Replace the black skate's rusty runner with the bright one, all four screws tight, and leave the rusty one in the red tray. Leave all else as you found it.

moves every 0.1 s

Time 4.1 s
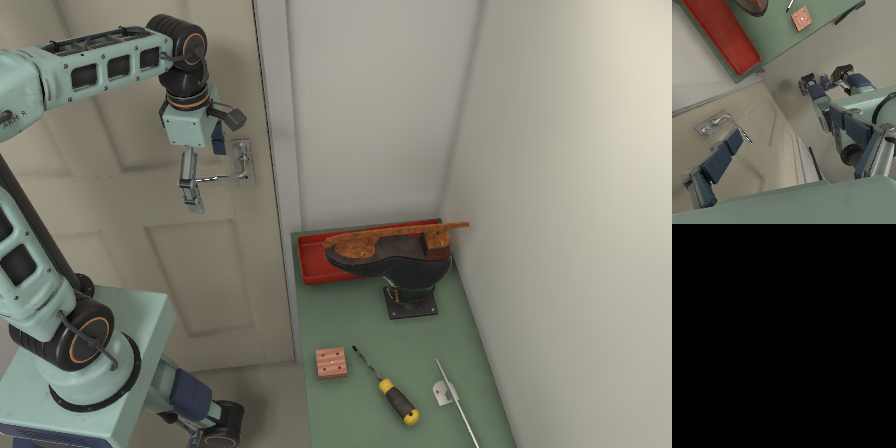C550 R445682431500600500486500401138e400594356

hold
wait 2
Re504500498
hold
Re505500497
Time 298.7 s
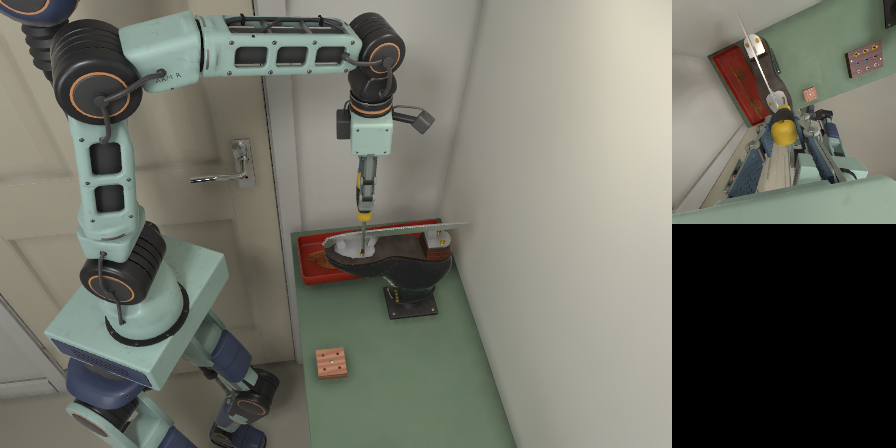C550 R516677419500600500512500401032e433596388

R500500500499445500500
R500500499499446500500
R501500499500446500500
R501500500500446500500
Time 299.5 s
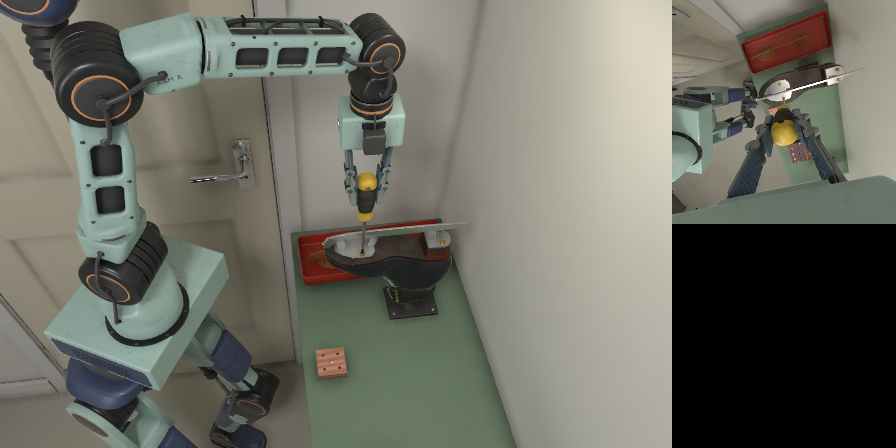C550 R516677419500600500598500521032e434596386

R501500499500453500500
R500501500500462500500
R500503500500477499500
R500504500500495499500
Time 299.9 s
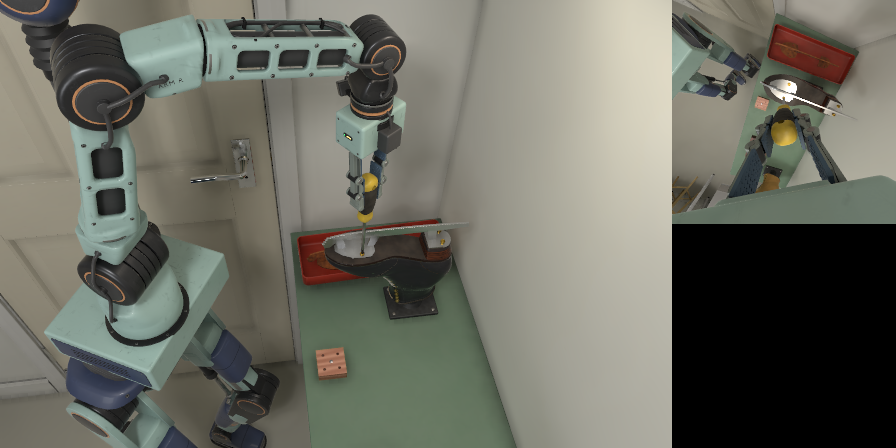C550 R516677419500600501571499570032e434596386

R501503500500516499500
R501503500500533499500
R501503500500546499500
R500503500500553499500
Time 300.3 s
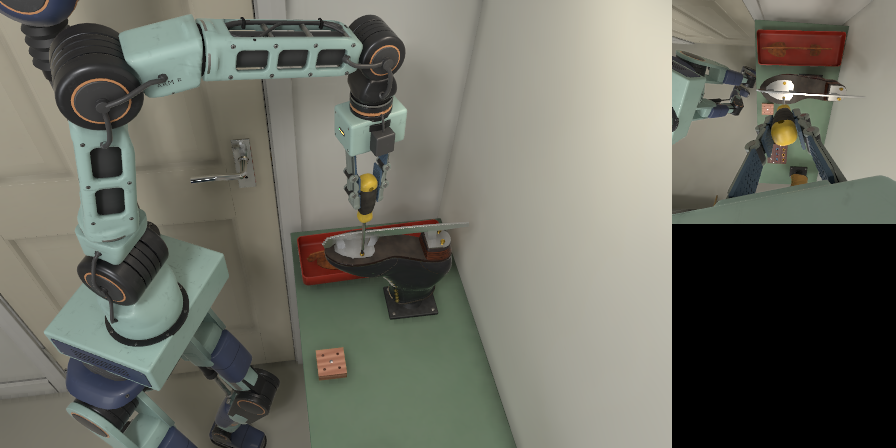C550 R516677419500600500594500534032e434596386

R500503500500555499500
R500503500500556499500
R501503500500555499500
R501503500500555499500
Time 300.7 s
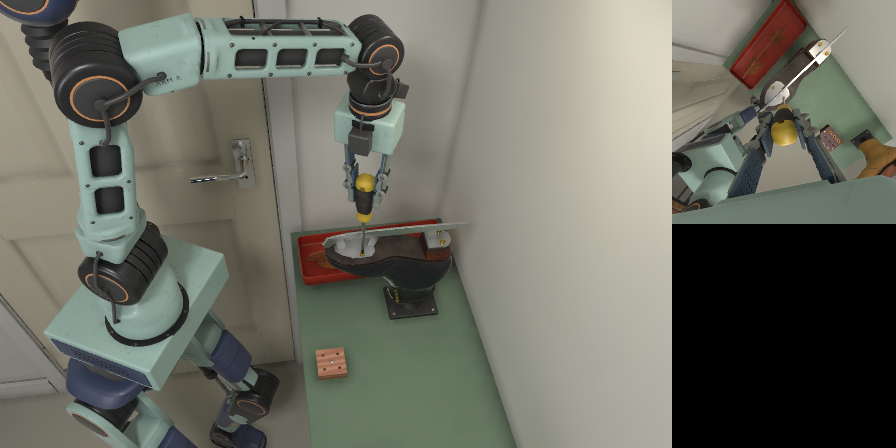C550 R515677419500600500589500454032e434596387

R501503500500556499500
R500503500500556499500
R500503500500556499500
R501502500500556499500
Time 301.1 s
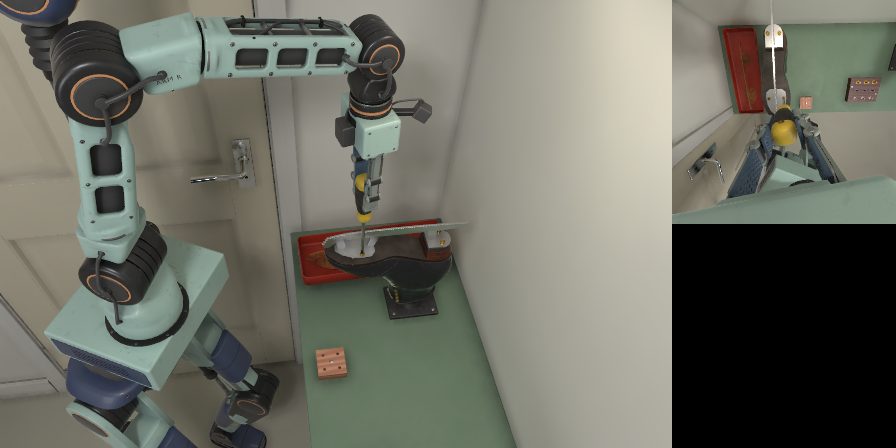C550 R515677419500600500527500404032e434596387

R501502500500556499500
R501502500500556499500
R501502500500555499500
R501502500499554499500
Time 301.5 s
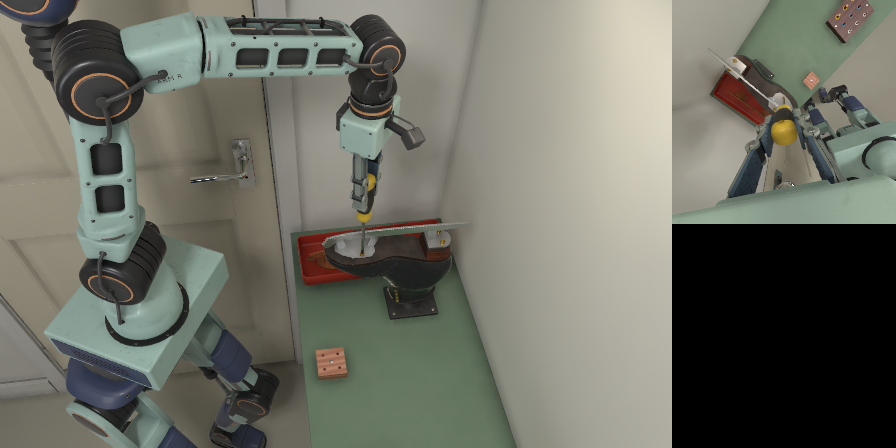C550 R515677420499600500446500416032e434596388

R501502500499549499500
R501502500500542499500
R500502500500525499500
hold
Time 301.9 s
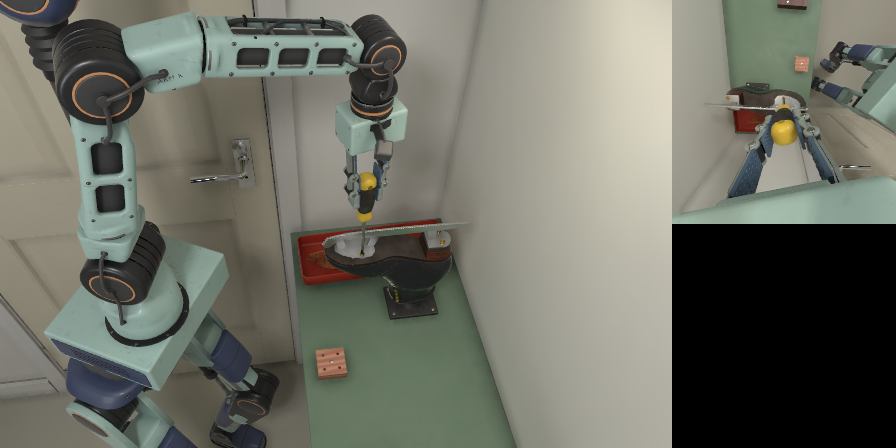C550 R516677420499600500409499458032e434596388

hold
hold
R501502500500518500500
R501502500500535499500
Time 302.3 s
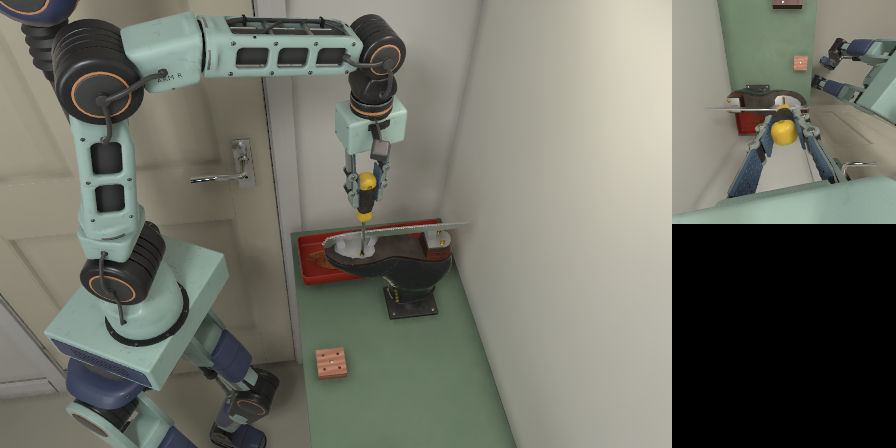C550 R516677420499600500405499469032e434596388

R501502500500541499500
R501502500500538499500
R501502500500524500500
hold
